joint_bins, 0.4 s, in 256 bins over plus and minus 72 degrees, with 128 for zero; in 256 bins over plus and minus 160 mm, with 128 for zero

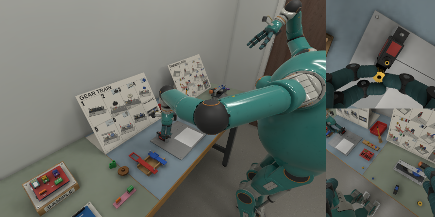R joints 65 91 13 136 -57 90 -48, 287 -199 406, 45 44 -78, 61 -79 -9, 126, tips 0 -75 146, 12 74 147, -12 74 147. L joints 59 83 -54 101 -93 80 -31, 443 399 46, -1 0 -100, 44 -90 0, 0, tips 0 11 129, 12 -12 130, -12 0 126. Torso joints 467. Base. Camera 30 897 589, 57 -64 -51, -76 -65 -2

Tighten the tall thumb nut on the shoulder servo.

128 128 128 128 128 128 128 255 128 128 128 128 128 128 128 128 128 128 128 128 128 128 128 126 0 128 128 128 128 129 128 128 129 128 128 128 128 128
